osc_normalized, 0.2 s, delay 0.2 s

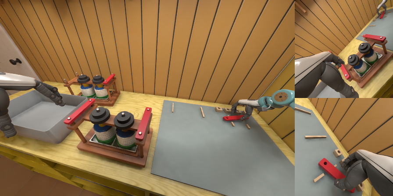R 527 -615 55, 0 0 -100, 100 -5 0, 43, tips 16 18 124, 21 76 126, 4 76 126. L 403 240 303, 1 0 -100, -89 45 -1, 94, tips 15 8 124, 21 -101 126, 4 -101 126. Base. Head -8 36. Camera 185 -12 486, 80 -11 -59, -14 -99 0

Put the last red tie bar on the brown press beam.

[0.000, -0.001, -0.046, 0.000, 0.000, 0.000, 0.38, -0.003, 0.013, 0.000, 0.000, -0.018, 0.000, 0.000, -0.020, 0.000, 0.000, 0.000, 0.000, 0.000, 0.000, 0.000, -0.96, 0.000, 0.000, 0.000, 0.000, 0.000, 0.000, 0.000, 0.000, 0.000, 0.000, 0.000, 0.000, 0.000, 0.000]
